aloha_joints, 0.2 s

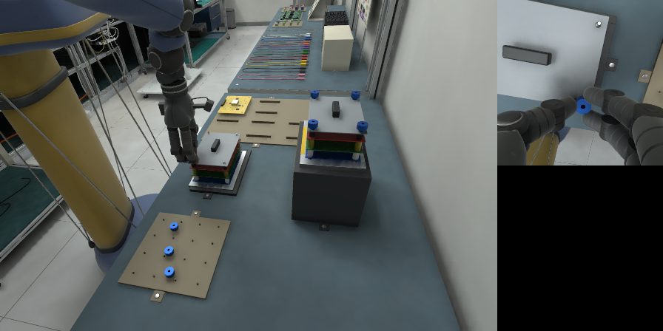R joints 82 71 -118 130 -63 -24 -115, 440 -404 106, 0 0 -100, -19 -98 0, 6, tips 0 -15 176, 15 13 178, -15 13 178. Torso joints 897. Base. Camera 570 -1029 538, 3 78 -62, 99 -10 -7
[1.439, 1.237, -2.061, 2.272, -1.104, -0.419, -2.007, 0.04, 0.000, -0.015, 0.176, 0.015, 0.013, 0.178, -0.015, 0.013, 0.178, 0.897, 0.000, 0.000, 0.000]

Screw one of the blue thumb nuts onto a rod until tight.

[1.430, 1.240, -2.051, 2.267, -1.102, -0.416, -1.599, 0.00, 0.000, -0.009, 0.174, 0.015, 0.008, 0.176, -0.015, 0.010, 0.176, 0.898, 0.000, 0.000, 0.000]
